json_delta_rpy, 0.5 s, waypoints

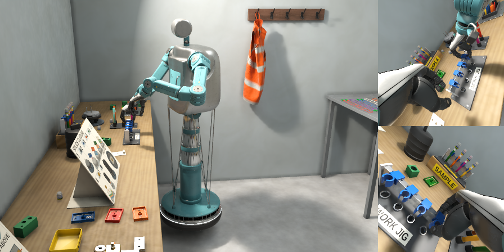R 447 17 947, -1 1 -100, 98 -21 -2, 31, tips 14 21 124, 18 68 124, 4 68 124. L 438 222 1051, 0 0 -100, -71 70 0, 29, tips 15 -25 124, 21 -68 126, 4 -68 125. Base. Camera 937 2237 1639, -36 -88 -31, -92 38 0

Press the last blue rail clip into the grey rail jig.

{"right": {"position": {"x": -1.7, "y": 0.1, "z": 0.0}, "rotation": {"roll": -0.2, "pitch": 0.1, "yaw": -0.1}, "grip": 0.33, "thumb": {"thumb_x": 0.5, "thumb_y": -0.4, "thumb_z": 0.0}, "index": {"index_x": 0.5, "index_y": 1.9, "index_z": 0.5}, "middle": {"middle_x": 0.0, "middle_y": 1.8, "middle_z": 0.6}}, "left": {"position": {"x": 0.3, "y": 0.0, "z": 0.5}, "thumb": {"thumb_x": 0.0, "thumb_y": -0.1, "thumb_z": 0.0}, "index": {"index_x": 0.0, "index_y": -0.2, "index_z": 0.0}, "middle": {"middle_x": -0.7, "middle_y": -0.2, "middle_z": -0.2}}, "base": {"forward": -0.1, "left": -0.1, "turn_left": 0.0}}
